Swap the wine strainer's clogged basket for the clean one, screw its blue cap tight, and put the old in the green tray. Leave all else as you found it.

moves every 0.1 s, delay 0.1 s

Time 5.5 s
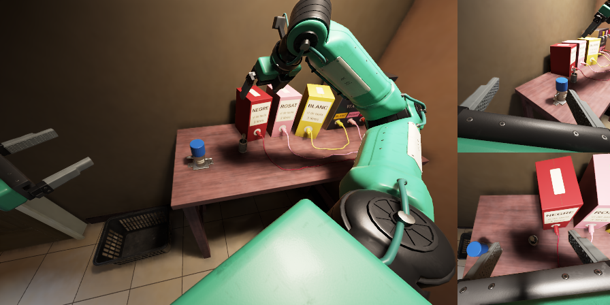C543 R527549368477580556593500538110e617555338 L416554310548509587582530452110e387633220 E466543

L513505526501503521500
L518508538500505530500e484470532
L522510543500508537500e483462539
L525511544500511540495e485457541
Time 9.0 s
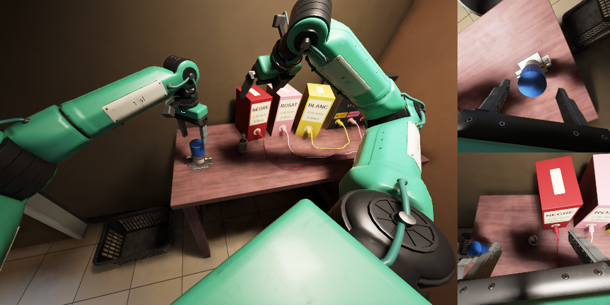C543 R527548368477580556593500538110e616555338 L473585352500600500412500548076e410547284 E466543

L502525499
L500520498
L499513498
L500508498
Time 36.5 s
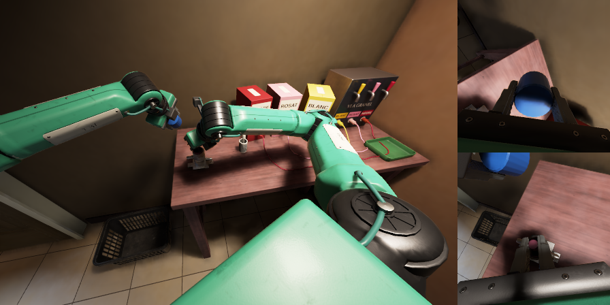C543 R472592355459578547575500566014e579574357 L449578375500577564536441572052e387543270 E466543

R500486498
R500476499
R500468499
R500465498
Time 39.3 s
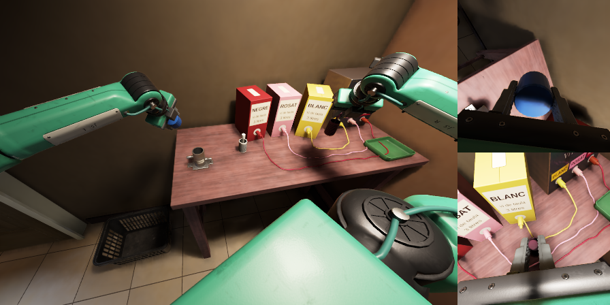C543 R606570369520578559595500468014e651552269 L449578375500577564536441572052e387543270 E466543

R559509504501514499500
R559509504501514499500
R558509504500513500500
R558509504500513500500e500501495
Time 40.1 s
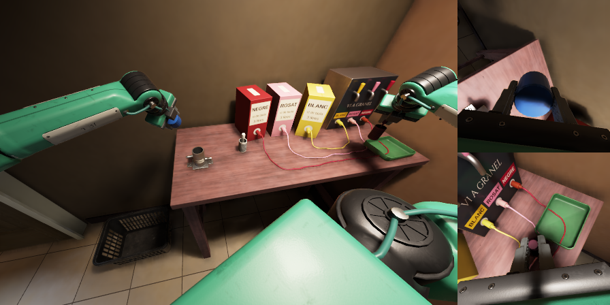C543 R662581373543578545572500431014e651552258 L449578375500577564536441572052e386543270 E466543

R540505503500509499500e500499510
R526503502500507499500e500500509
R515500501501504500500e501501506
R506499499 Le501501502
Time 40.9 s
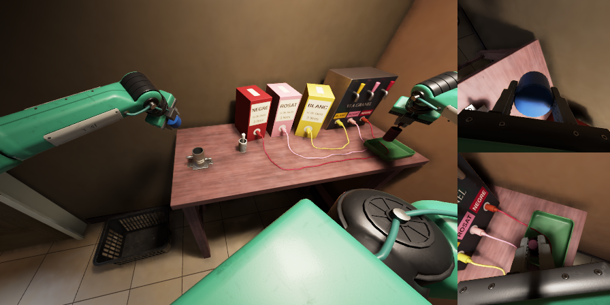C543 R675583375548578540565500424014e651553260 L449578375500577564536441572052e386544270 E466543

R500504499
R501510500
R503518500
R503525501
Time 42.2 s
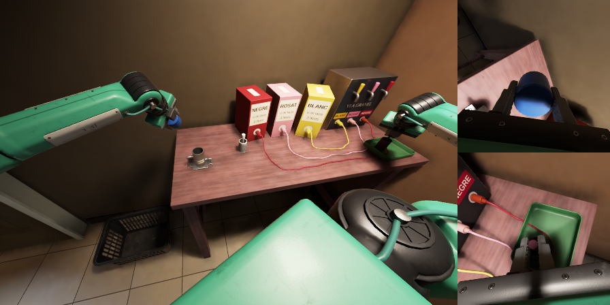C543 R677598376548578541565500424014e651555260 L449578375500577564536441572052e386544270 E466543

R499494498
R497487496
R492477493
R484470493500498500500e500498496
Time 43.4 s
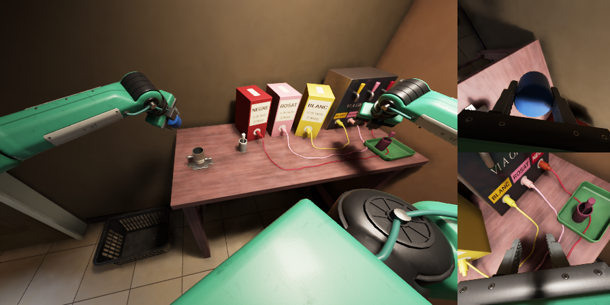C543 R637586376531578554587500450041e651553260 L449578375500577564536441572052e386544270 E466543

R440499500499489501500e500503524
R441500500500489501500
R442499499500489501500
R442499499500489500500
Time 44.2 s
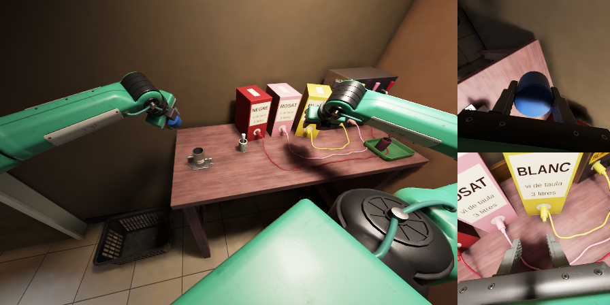C543 R581587377509579560599500484041e647555289 L449579375500577564536441572052e387544270 E466543

R441499494500489500500
R441499493500488501500
R442499492500488501500
R442499491499488500503
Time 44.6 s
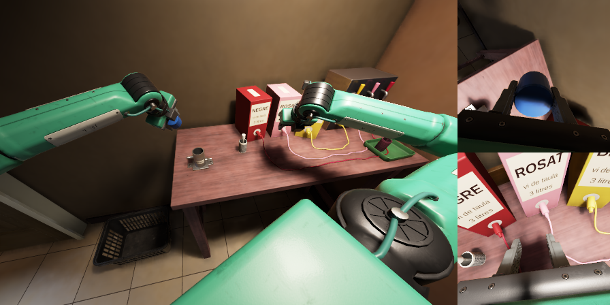C543 R555587375499579561600500502041e639556310 L449579375500577564536441572052e387544270 E466543

R442499490499488500500
R444498490500488500500
R451499490500489500500
R460499491500490500500
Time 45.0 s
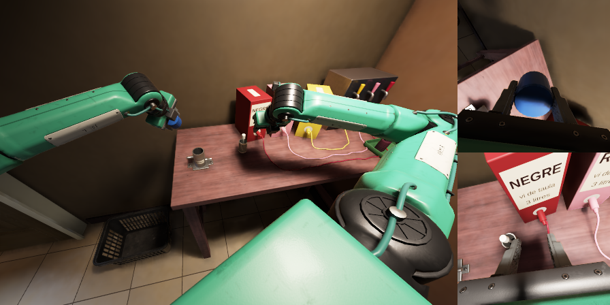C543 R532587372489580559598500518044e628558326 L449579375500577564536441572052e387544270 E466543

R473498493500493501500
R484498495500496501500
R492499497
R498499498
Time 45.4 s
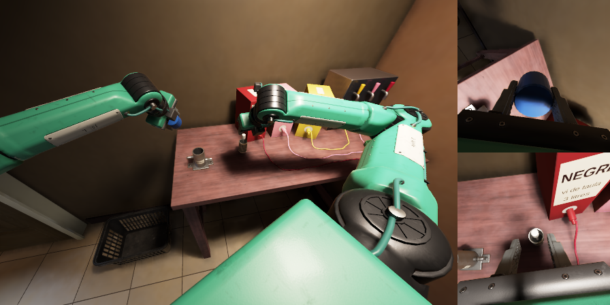C543 R519587369482580557596500529044e619559335 L449579375500577564536441572052e387544270 E466543

hold
hold
R500504502500500500497
R500509505500500500493
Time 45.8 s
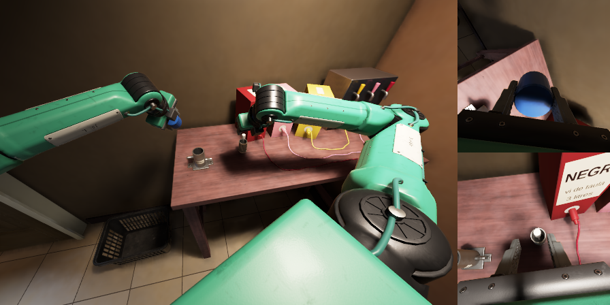C543 R519587370482580557596500529041e619560335 L449579375500577564536441572052e387544270 E466543

R499515509
R499519511
R499519510
R499515508500500500497
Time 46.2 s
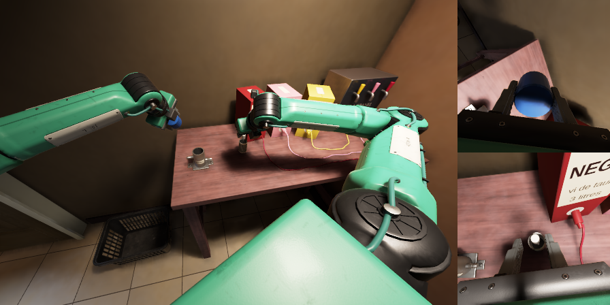C543 R519596374483580557596500529037e620561335 L449579375500577564536441572052e387544270 E466543

R499509504
R499504501
R499501500
hold
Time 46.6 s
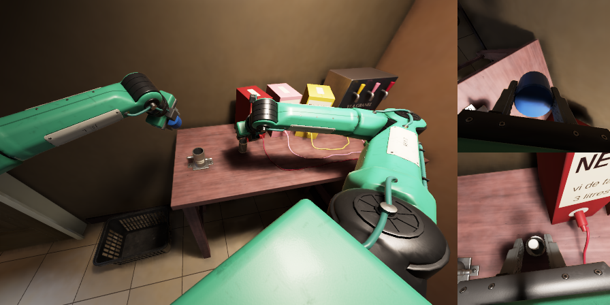C543 R518599376483580557596500529034e620562335 L449579375500577564536441572052e387544270 E466543

hold
R500498498500500500466
hold
R500499499
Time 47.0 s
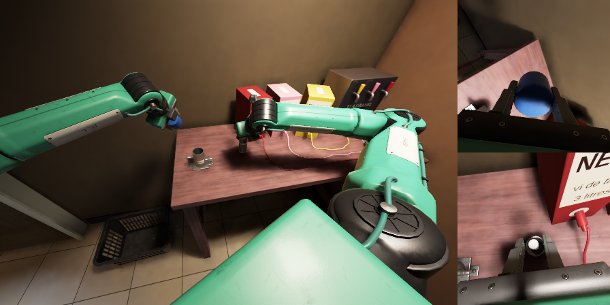C543 R518599376482580557596500529014e620562335 L449579375500577564536441572052e387544270 E466543

hold
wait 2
R500493499501500500508
R500486498
R498474497500499500500
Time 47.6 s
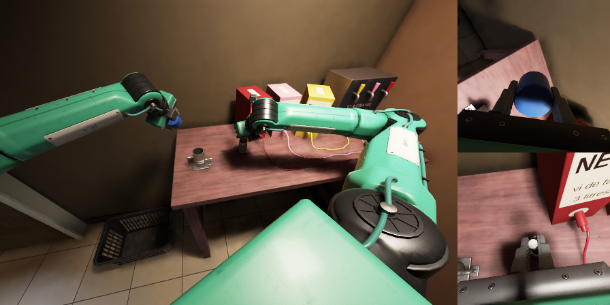C543 R519597376482580558596500529014e620562335 L449579375500577564536441572052e387544270 E466543

R493465494500497500500e493492508
R482464485500492499500e486491514
R470468475500487499500e478494518
R462475468500483500500e474496520
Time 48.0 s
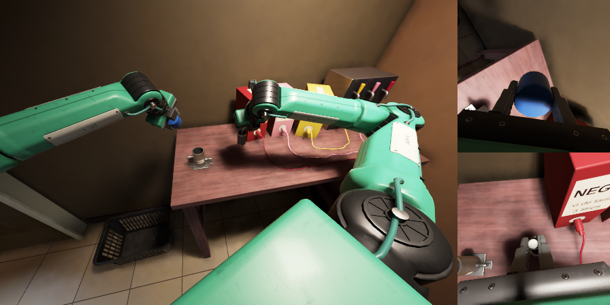C543 R513582372478580556593500537014e614558340 L449578375500577564536441572052e387544270 E466543

R459481465500481500500e472494520
R464485468500483500500
R470487473500486501500
R479491481500490501500
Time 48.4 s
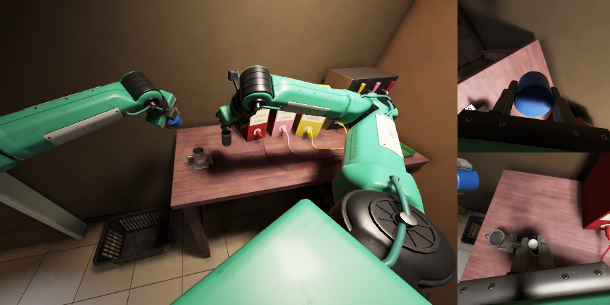C543 R498575359466580549582499558014e605556347 L449578375500577564536441572052e387544270 E466543

R488495488500495500500
R495497494500498500500
hold
hold
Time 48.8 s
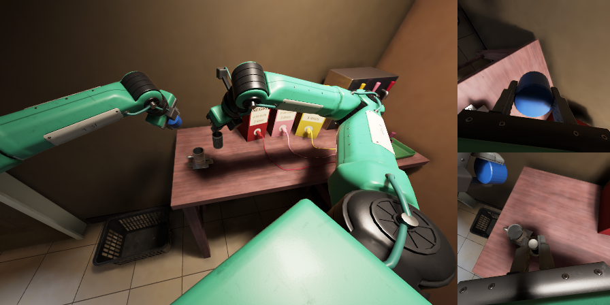C543 R492573354461580545575500566014e599555350 L449578375500577564536441572052e387543270 E466543

hold
R493499499500500500490
R485499499
R474500500
R467501500
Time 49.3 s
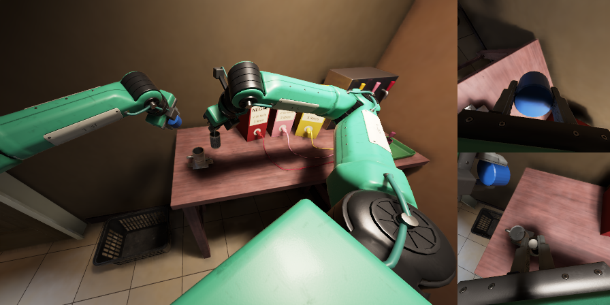C543 R489573354461580545575500566013e596555352 L449578375500577564536441572052e387544270 E466543

R465502500
R469503500
R481508499
R492512498
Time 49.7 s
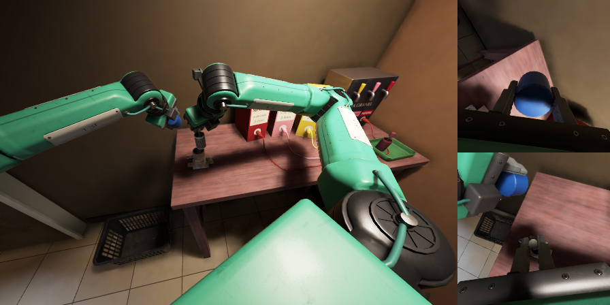C543 R473575355461580545575500566013e579556358 L449578375500577564536441572052e387543270 E466543

R498512498
R500510498
R500507498e503502500
R500504499e502500500
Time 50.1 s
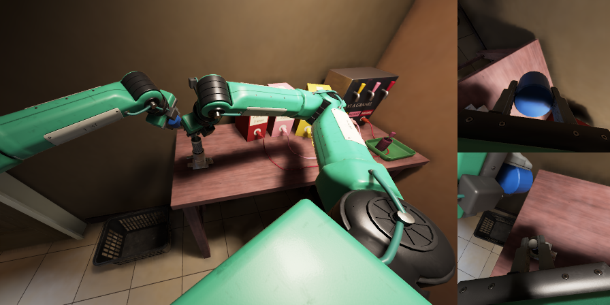C543 R472580355461580545575500566013e579558358 L449578375500577564536441572052e387543270 E466543

R500501499
hold
hold
R499504498
R499511498
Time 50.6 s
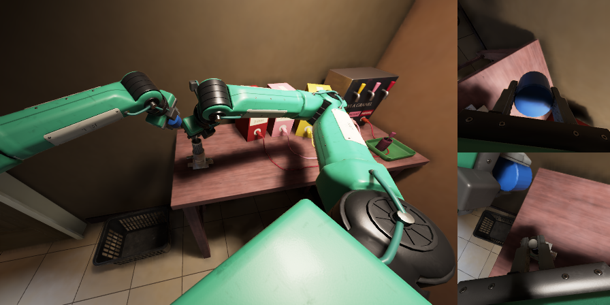C543 R472581355461580545576500566013e579559358 L449578375500577564536441572052e387543270 E466543

R500520498
R500525499
R500523499
R500518498
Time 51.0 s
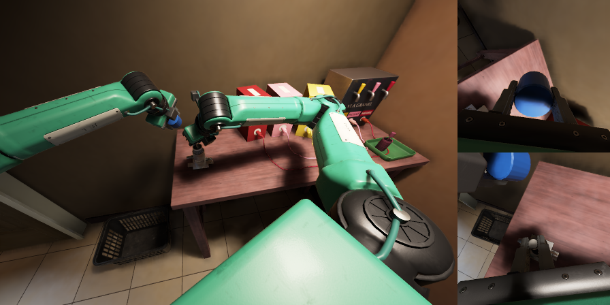C543 R472591355461580545576500565013e580564357 L449578375500577564536441572052e387543270 E466543

R500511498
R500505498
hold
hold
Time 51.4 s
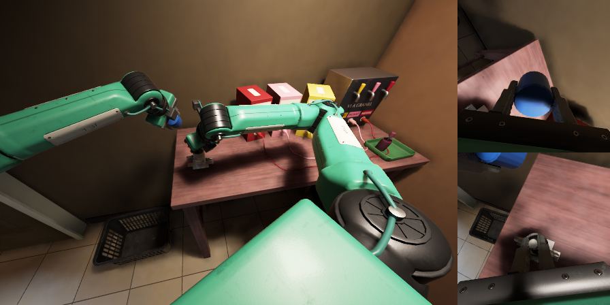C543 R472595355461580546576500565013e581565357 L449578375500577564536441572052e387544270 E466543

hold
R499500499500499500525
R500498499
R501493497500500500500
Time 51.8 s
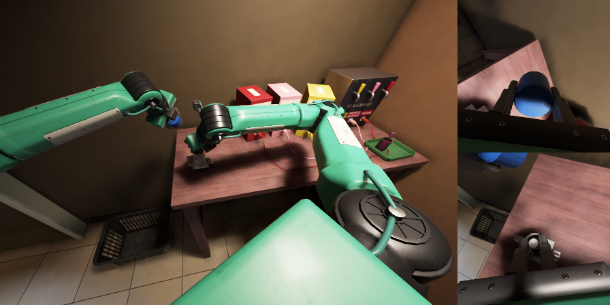C543 R472595355460580545575500566038e581565357 L449578375500577564536441572052e387544270 E466543

R504486494
R510475492500501500500e505486499
R517465493500502500505e510480497 L500499497500499499500
R526462499500504500500 L503499495497497498500
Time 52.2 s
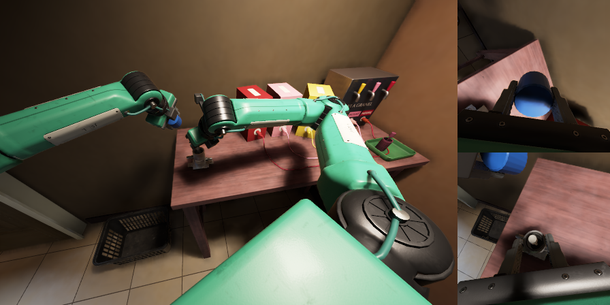C543 R477585353461580546576500565043e584560356 L449578375500577564536440572052e387544270 E466543

R533464505500506499504 L508500492493494496500
R537465510500506499500 L516501486488488492500
R537465512500507500505 L521501480483482489500
R537466513500508500500 L525501476479478488500
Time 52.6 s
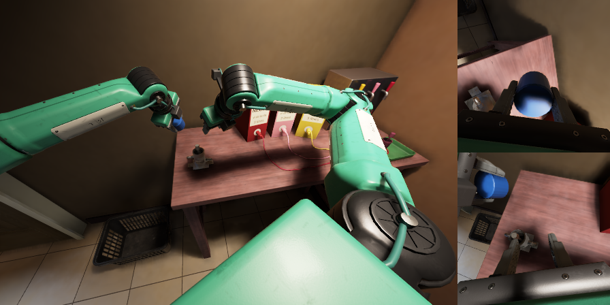C543 R493570357465580549582501557052e597554351 L456579369500587549515452586052e392543274 E466543

R537466512500507499504 L527501473477475489500
R537466512501507499500 L528501472476473491500
R536467512501507500503 L528502473477473494500
R532472510500506500500 L525511475479476497500
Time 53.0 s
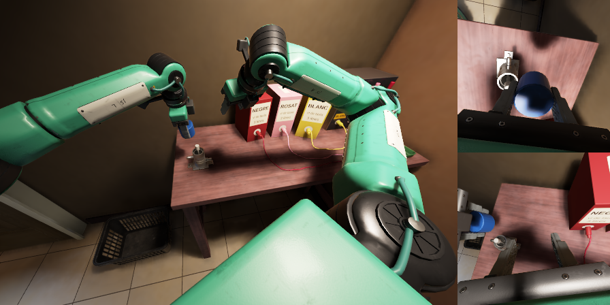C543 R509555363471580553588500548059e608551344 L468581358499599515473485595052e405541281 E466543

R526477508500505500500 L520520479483480498500
R516483506500504499500 L510526488491488499500
R509489502500503499500 L502525495
R504495500 L499519498
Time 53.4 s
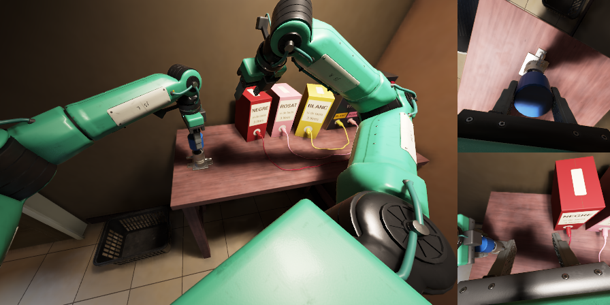C543 R517548365474580554590500543059e611550341 L473591352499600499455500589052e410546284 E466543

L500511499
L501506499500500500500
L500504499
L499504499
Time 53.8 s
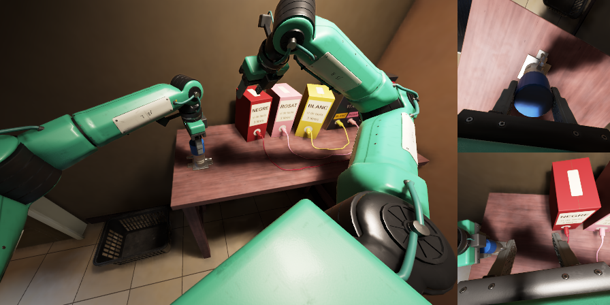C543 R518548366474580554590500543059e611550341 L473595352499600499455501589052e410548284 E466543

R499498498 L499504498
hold
R499499499
hold
hold
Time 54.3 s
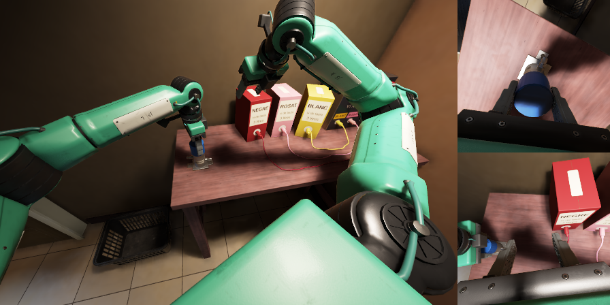C543 R518548366474580554590500543059e611550342 L473596352500600499455500589052e410549284 E466543

L500503499500503500500
L500503499500508500500
L500503499500518500500
L500503499500530500500
L500503499500543499500
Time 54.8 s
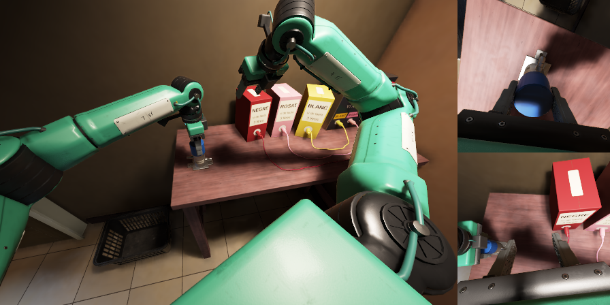C543 R518548366474580554590500543059e611550342 L473596353499600499474501596052e410549285 E466543

L500503499500552499500
L500503499500556499500
L500503499500557499500
L500503499500557499500
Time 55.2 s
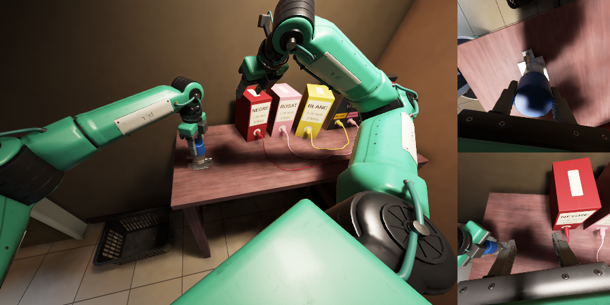C543 R518548366474580554590500543059e611550342 L473596353499600499539501592052e410550285 E466543

L500503499500556499500
L500503499500556499500
L500503499500557499500
L500503499500557499500
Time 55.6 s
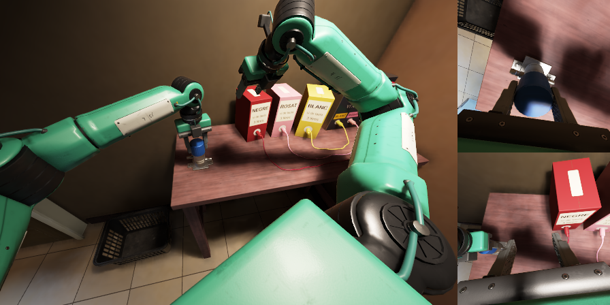C543 R518548366474580554590500543059e611550342 L473596353499600500598501520052e410550285 E466543

L500503499499557499500
L500503499499557499500
L500503499499557499500
L500503499499557499500
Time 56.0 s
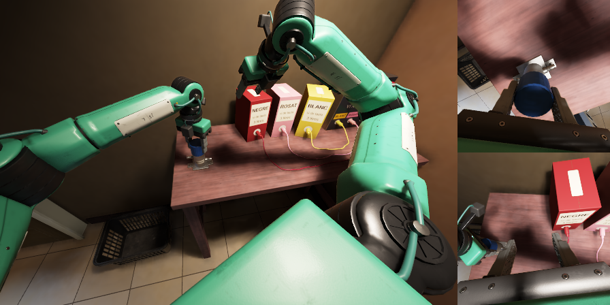C543 R518548366474580554590500543059e611550342 L473596353499600500585501448052e410550285 E466543

L500503498499556499500
L500503498499556499500
L500503499499557499500
L500503499499557500500
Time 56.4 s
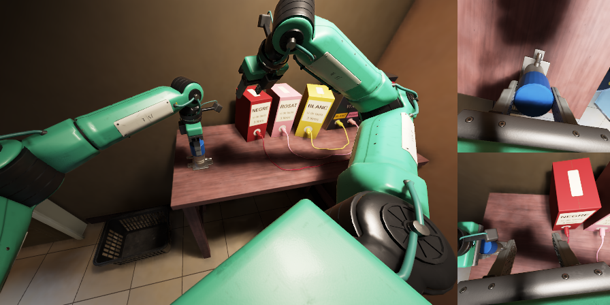C543 R518548366474580554590500543059e611550342 L473596353499600500506500400052e410551284 E466543

L500503499499557500500e504507502
Re503498498 L500503499499557500500
L500503499499556500500
L500502499499556500500
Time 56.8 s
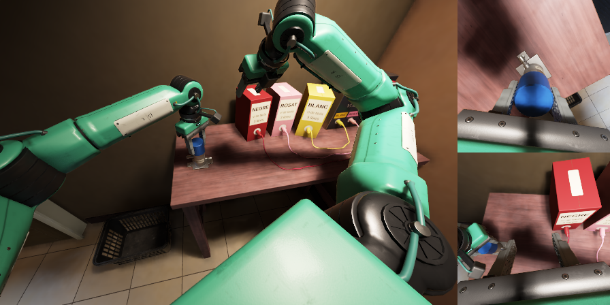C543 R518547366474580554590500543059e612549341 L473595353500600500436500423052e410551285 E466543

L500501499499557500500
L500500499500557500500
L500499499500555500500
L500498499500546500500
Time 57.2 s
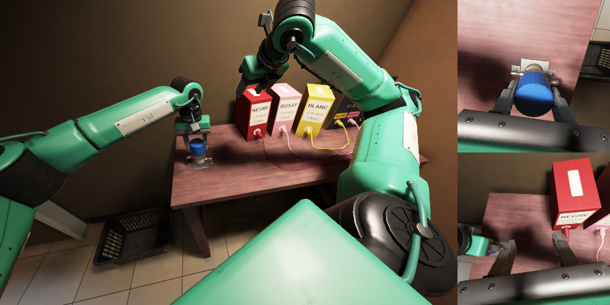C543 R518547366474580554590500543059e612549341 L473596353500600500400500498052e410552285 E466543

L500498499500534500500
L500497499500519500500
L500497499500507500500
hold
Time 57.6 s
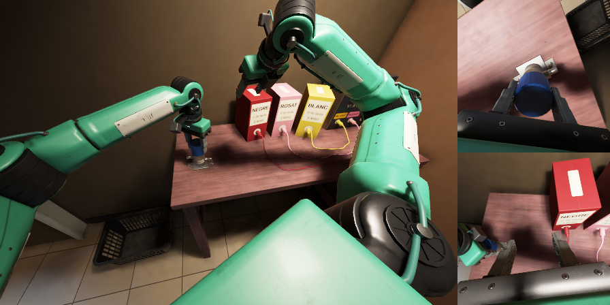C543 R518547366474580554590500543059e612549341 L473596352500600499412500548052e410552284 E466543

hold
L500498499500497500510
L500498499500492500500
L500499499500481500500
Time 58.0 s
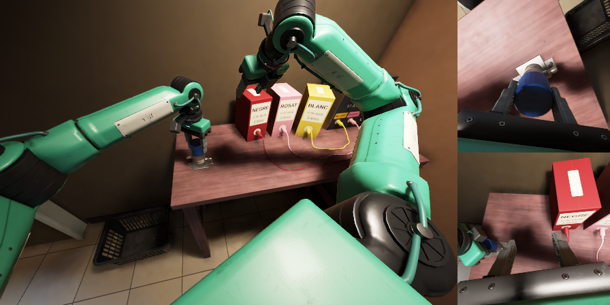C543 R518547366474580554590500543059e612549341 L473596352500600499412500547059e410552284 E466543

L500500498500469500500
L499500498500456500500
L499500498500446501500e502504501
L500500498500443501500
